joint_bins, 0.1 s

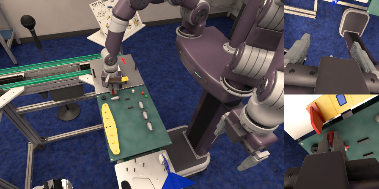R joints -6 52 24 83 0 20 114, 477 -142 967, 0 0 -100, -95 32 0, 13. L joints 48 -2 18 121 0 43 -48, 252 399 1234, 0 0 -100, 0 -100 0, 94. Torso joints 907. Base. Camera 563 522 1685, -23 -62 -75, -95 32 3

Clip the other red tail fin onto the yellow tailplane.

128 124 129 131 128 127 114 24 128 128 128 128 128 128 128 255 128 128 128 128
